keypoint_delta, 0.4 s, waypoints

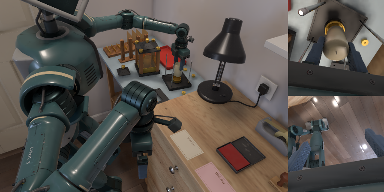R -11 522 344, 0 100 -1, 13 -1 -99, 110. L 195 699 1039, 0 100 -1, 47 -1 -88, 44. Base. Camera 1597, 0 67 75, 100 0 0

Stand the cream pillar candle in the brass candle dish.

R500500499501500502500501502 L498506500497500506503500494 B500500500
